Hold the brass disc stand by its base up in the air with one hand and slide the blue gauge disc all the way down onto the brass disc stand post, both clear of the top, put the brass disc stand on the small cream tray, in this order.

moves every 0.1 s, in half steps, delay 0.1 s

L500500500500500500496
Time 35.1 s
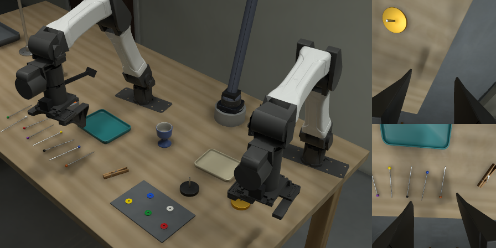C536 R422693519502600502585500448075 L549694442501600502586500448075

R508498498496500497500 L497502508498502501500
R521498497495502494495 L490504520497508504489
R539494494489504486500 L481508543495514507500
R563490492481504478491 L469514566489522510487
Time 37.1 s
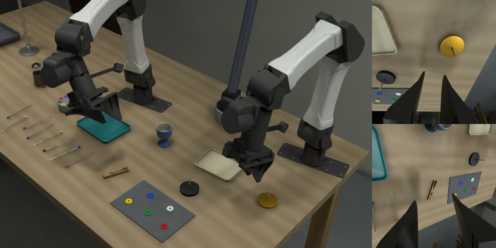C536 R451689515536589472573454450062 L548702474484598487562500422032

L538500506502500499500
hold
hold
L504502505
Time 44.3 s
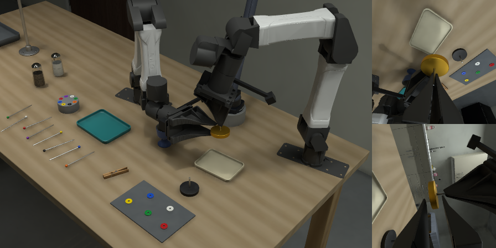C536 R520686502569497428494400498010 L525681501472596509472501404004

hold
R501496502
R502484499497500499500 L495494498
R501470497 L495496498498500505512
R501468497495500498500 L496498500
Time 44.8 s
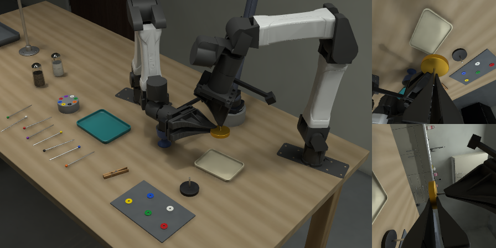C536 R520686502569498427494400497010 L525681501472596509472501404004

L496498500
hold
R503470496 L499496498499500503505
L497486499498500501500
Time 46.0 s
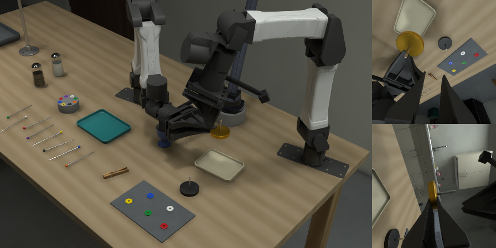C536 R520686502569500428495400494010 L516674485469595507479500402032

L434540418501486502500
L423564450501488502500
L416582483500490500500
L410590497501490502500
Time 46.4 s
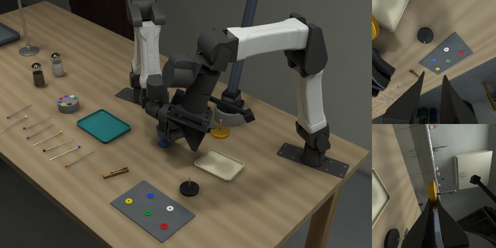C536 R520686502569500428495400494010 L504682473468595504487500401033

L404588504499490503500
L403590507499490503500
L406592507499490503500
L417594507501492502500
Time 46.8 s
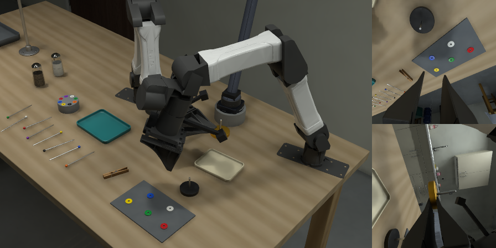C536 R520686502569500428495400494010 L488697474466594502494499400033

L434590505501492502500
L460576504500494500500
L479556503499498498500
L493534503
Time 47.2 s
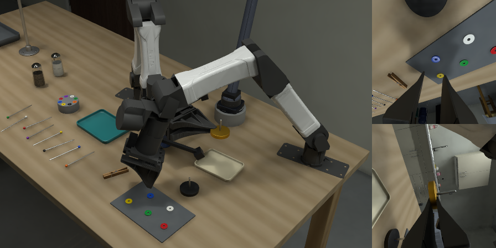C536 R520686502569500428495400494010 L478711474466594501498500400033

L499520503
hold
hold
L505514497502500499500
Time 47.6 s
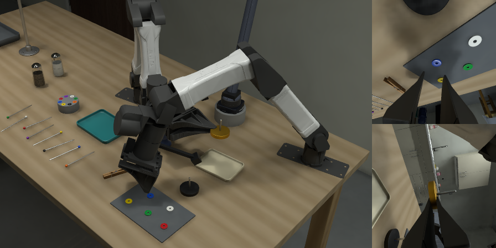C536 R520686502569500428495400494010 L477713474465594500498499400033

L510518493500500500497
L511526495
L509526496
L505524497501500502500
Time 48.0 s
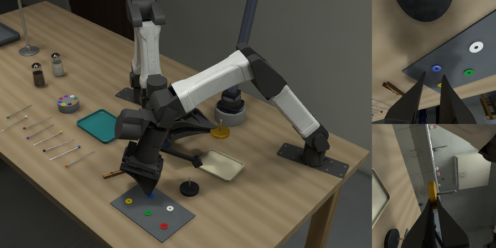C536 R520686502569500428495400494010 L479717474466594501497500400030

L503520501501500502500
L503518501500500500500
hold
hold
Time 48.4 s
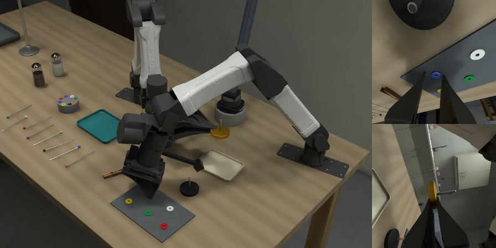C536 R520686502569500428495400494010 L479718474466594501497500400030

L502518499500500500484
hold
hold
hold
L504508498
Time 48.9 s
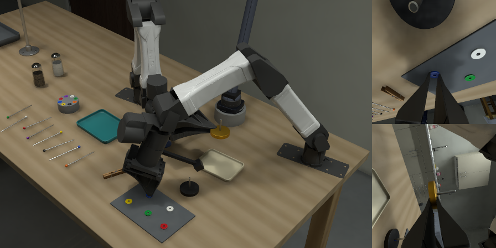C536 R520686502569500428495400494010 L479718474465594501497500400014

L501486497500500500500
L505458496
L511428495
L528404493
L550392494499506503500
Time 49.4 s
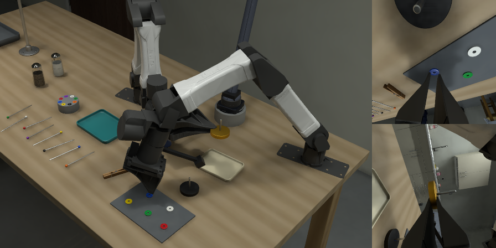C536 R520686502569500428495400494010 L481712474467594502497501400014

L571388495499510503500
L584392495499512503500
L594396497500512500500
L598396500500512500500
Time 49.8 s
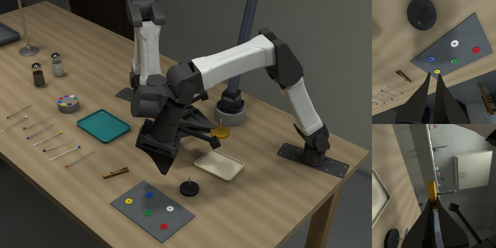C536 R520686502569500428495400494010 L493693472465594502492500400014

L595406512500512500500
L591420532501514497500
L582440556501514497500
L574456575501512497500
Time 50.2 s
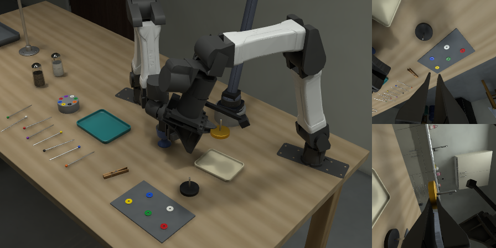C536 R520686502569500428495400494010 L508678475466594505484499401014

L566468595501514497500
L557476606500514500500
L552484599500512500500
L543492586500510500500
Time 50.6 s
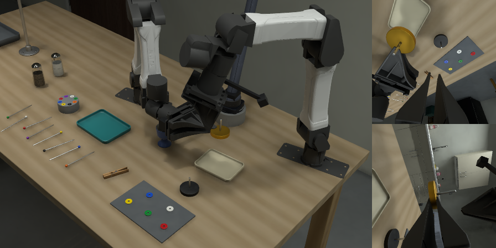C536 R520686502569500428495400494010 L518672491466594508476500403014

L531500560
L520508537499504498500
L510508517
hold
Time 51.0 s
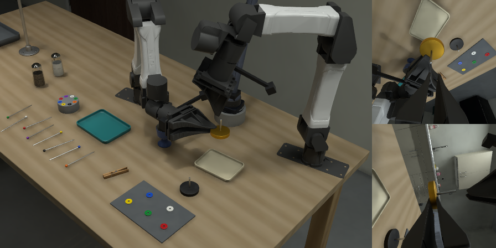C536 R520686502569500428495400494010 L523672501467594509472500404014

hold
L501500502
hold
L496500491499498503503
L487502473501496502500
L476504450503494501506
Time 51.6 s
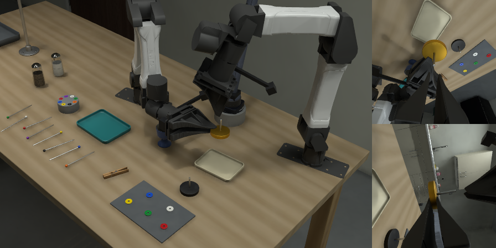C536 R520686502569500428495400494010 L523673501467594509472500404017

L463508422502490499500
L454510400502488499506
L449510389504486498500
L442518393504486500503
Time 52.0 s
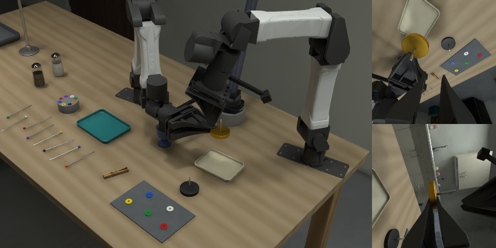C536 R520686502569500428495400494010 L517674488467594508478501402029

L436530409504486500500
L430550438504486500500
L422574467502488499500
L416588487502490499500
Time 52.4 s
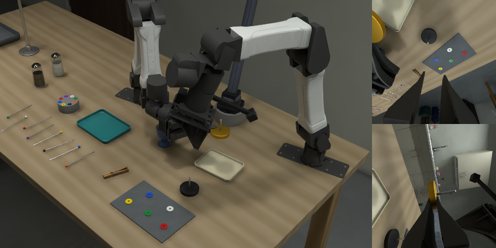C536 R520686502569500428495400494010 L505680474466594508486503401032

L410590497500490500500
L406588503501490502500
L405590506503490501500
L414592506503490501500
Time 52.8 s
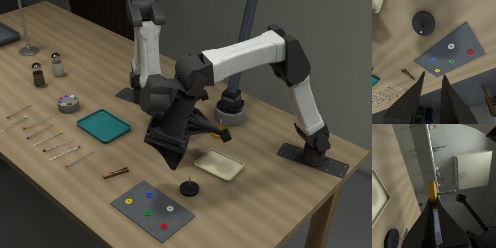C536 R520686502569500428495400494010 L490695473466594506493504400032

L429590505502492499500
L451582504502494499500
L473566504501496497500
L487544502
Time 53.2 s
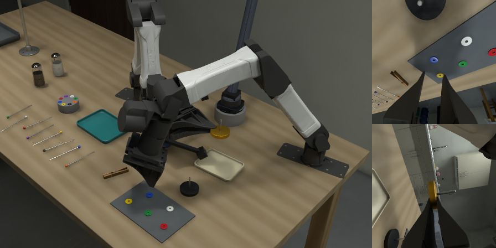C536 R520686502569500428495400494010 L479710474466594507497506400032

L496526502
hold
hold
hold
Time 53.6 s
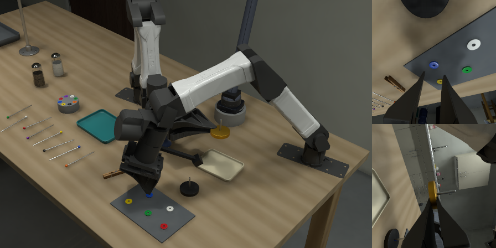C536 R520686502569500428495400494010 L478713474466594506498506400032

L503518505501500497500
L502528508502500499497
L502536508
L502540508502500499500
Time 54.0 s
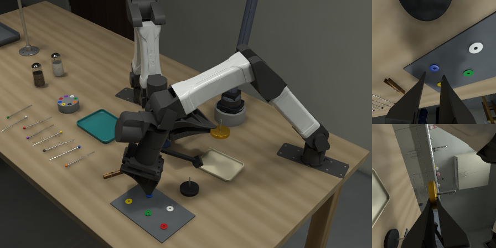C536 R520686502569500428495400494010 L478716475466594506498506400029

L499534507
L500524504
L499520503
L498520505
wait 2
L497510499
L497504495
L494502496
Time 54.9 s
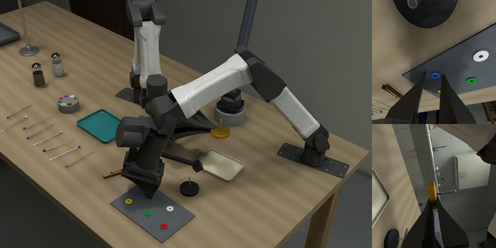C536 R520686502569500428495400494010 L479718474466594507498506400029

L492506497
L493512499
L494520501
L495522498
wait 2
L493504495499500503500
L492490493
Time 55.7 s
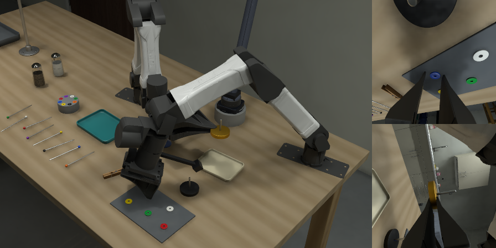C536 R520686502569500428495400495010 L479718474467594507498506400029

L490490494
L491496495
L495510498
L498520501500500500500
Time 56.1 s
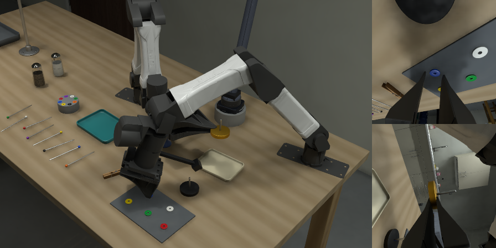C536 R520686502569500428495400495010 L478717474466594507498506400029

L501524502
L502522504
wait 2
L502520504502500499485
hold
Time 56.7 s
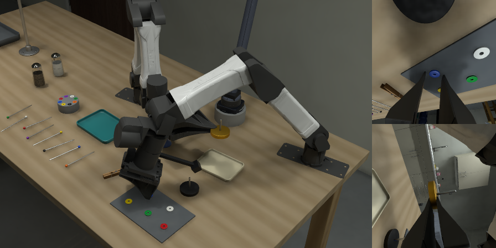C536 R520686502569500428495400495010 L478718474465594507498506400025

hold
L503522501
hold
L501520502500500496496
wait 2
L501498497499500498500
L500474496498500501500
L505448496
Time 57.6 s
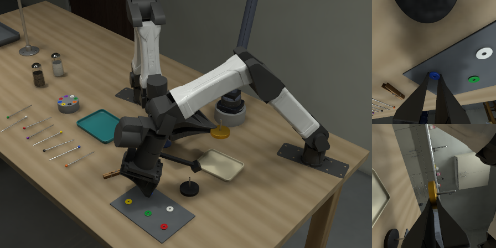C536 R520686502569500428495400495010 L478717474465593507498507400017

L515426495
L535408494500502500500
L553402495501506502500
L571400495503508501500
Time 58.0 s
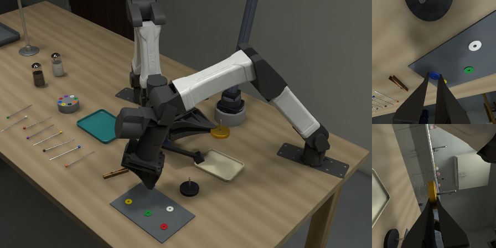C536 R520686502569500428495400495010 L482707474467594508497507400017

L580402495505510502500
L587406496504510500500
L590408497504510500500
L588410504504510500500
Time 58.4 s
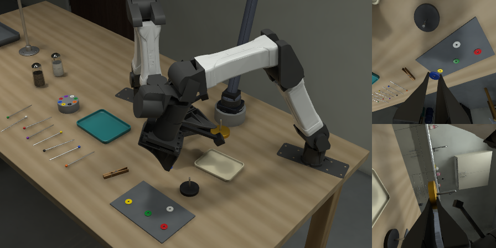C536 R520686502569500428495400495010 L495690473466593512491509401017

L587418511506512499500
L581432534508514498500
L570448557508514498500
L561466577507512501500
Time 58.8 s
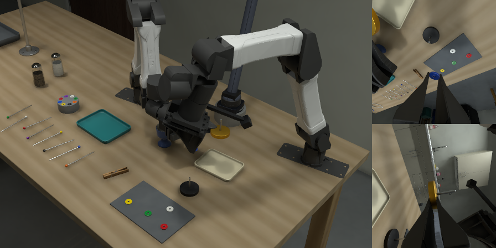C536 R520686502569500428495400495010 L509677476468593518483513402017

L555480591507512501500
L553488601508512498500
L549490598508512498500
L543496584506510499500
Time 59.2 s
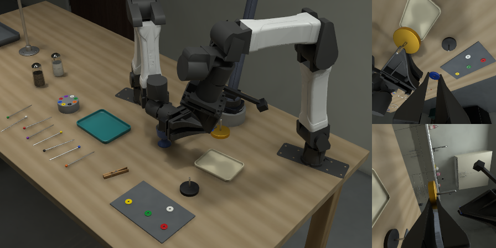C536 R520686502569500428495400495010 L518674491470592524476517404017

L534502566
L523508542502504499500
L511508523500502500500
L504506509
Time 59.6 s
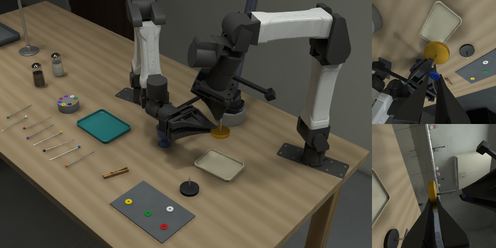C536 R520686502569500428495400495010 L524674502471592527472519406017

hold
hold
hold
L502502499503500501500
L504504498505500502500
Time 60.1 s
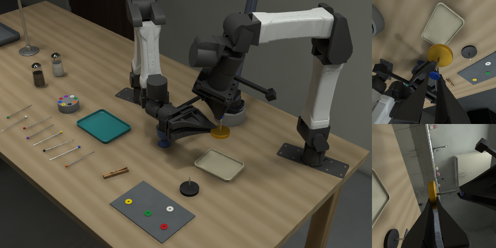C536 R520686502569500428495400495010 L524675502471592527472519406017

L504504498505500502500
hold
L502502499504500503500
hold
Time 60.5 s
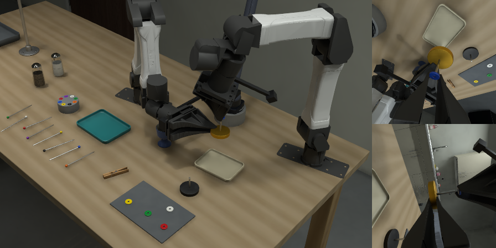C536 R520686502569500428495400495010 L524675502471591530472522406017

hold
hold
L497504499502500499500
L497506499
hold
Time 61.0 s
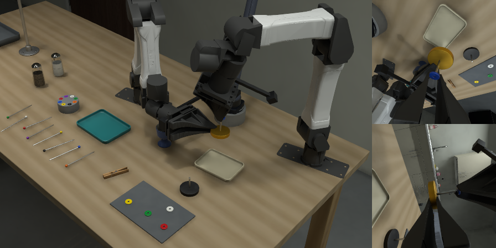C536 R520686502569500428495400495010 L525676502471591531473523407017

L499506498501500502500
L498510501
L499514503
hold
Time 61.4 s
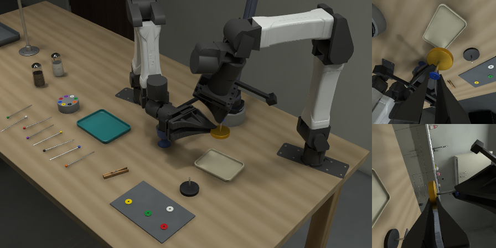C536 R520686502569501428495400494010 L524677502471591531472523407017

hold
hold
L502508504
L500516504
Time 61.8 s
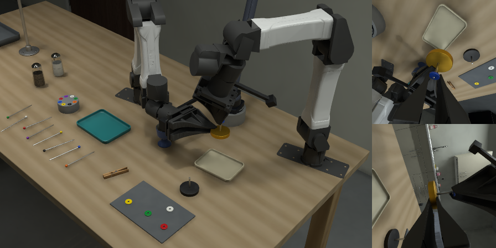C536 R520686502569501428495400494010 L524678502471591531472523407017

L502526504500500500500
L502532504
L502530504
L502522504500500500510
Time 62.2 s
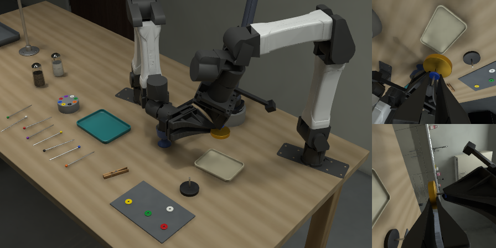C536 R520686502569501428495400494010 L524683502471591531472523407017

L502512504500500500505
hold
hold
L504502503
L503498501501500497500
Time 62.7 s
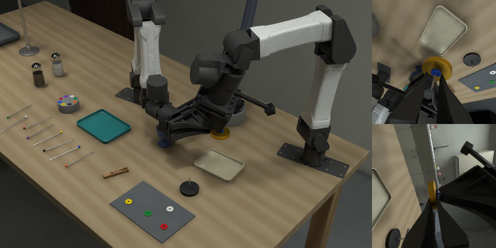C536 R520687502569501428495400494010 L524684502470591530472522406022

L503492501499500498500
L503486501487500502500
L504482498477500507497
L502480499471500509500
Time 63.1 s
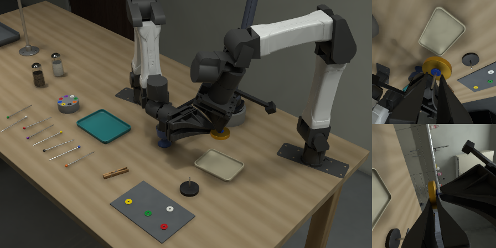C536 R520687502569501428495400494010 L525683502470592525472516405019

L502484499476500509500
L504492498485498505500
hold
hold
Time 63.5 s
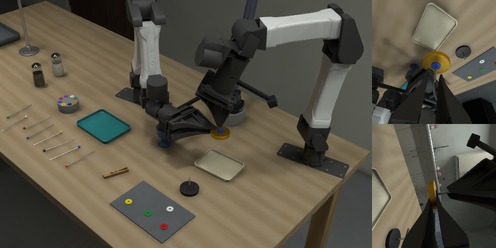C536 R520687502569501428495400494010 L525681502466593515472505404019

L501500502
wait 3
L500500500498500501481
hold
hold
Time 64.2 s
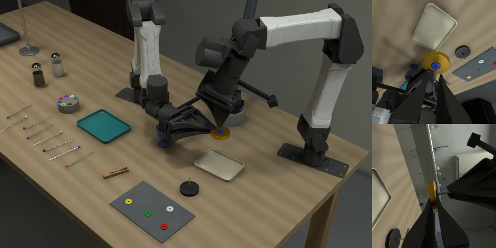C536 R520687502569501428495400494010 L525681502466593514472504404007

hold
R501470497487500495500 L501498502
R499484498489500496500 L501494502502500499500
R503492501489500496514 L501492502501500497500
R503492501 L500492504
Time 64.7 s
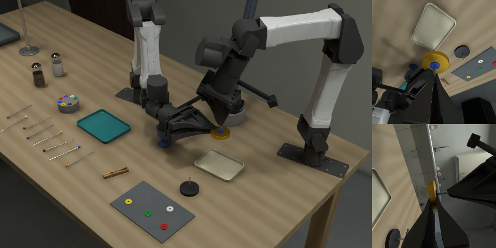C536 R520687502569501428495400494012 L525681502466593514472504404004

hold
hold
R495502504500500500503 L497490499
R486500507501500502500 L504492494500500504500
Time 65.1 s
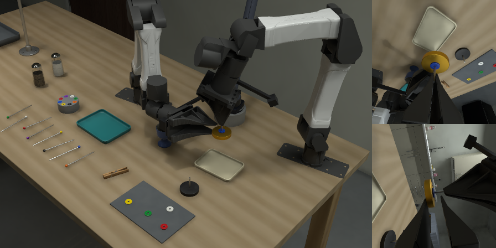C536 R520686502569497428494400498027 L526681502469594514473506404004

R473498517502500504500 L505500496
R458494527503500507500 L505514502499502507500
R442494537507500510503 L499538512496500506500
R429496541510500511500 L493560519496500506500
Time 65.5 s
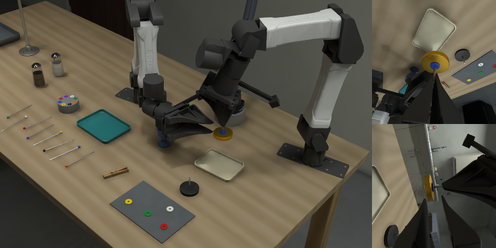C536 R515686505569501428497400496030 L527683502468594515472505404004

R416498543511500510500 L489576523496500506500
R409498541513500509500 L490582520
R415496536511500508500 L491572513497500504500
R435492527508500507500 L494550505
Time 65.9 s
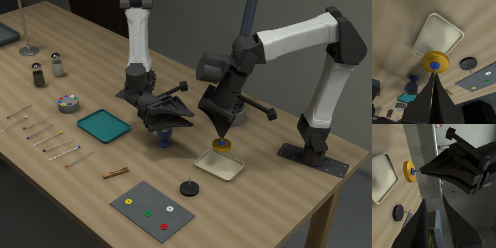C536 R501685511568509428503401490030 L526697505468594513472504404004

R458494518 L492528502
hold
hold
hold
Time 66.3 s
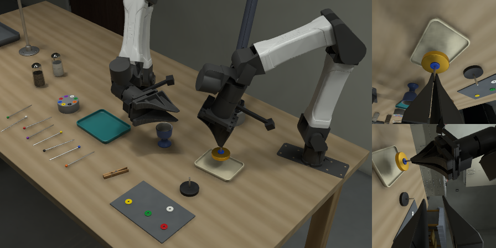C536 R494684514568513428506401487030 L526702506467594513472503404004

hold
L493510499
L493522499
L493532499
L491536500
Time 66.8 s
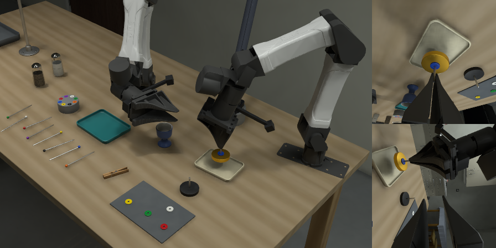C536 R494684514568513428505401487030 L526705506468594513472504404004

L489534501
L490528498
L492520497
L493514499
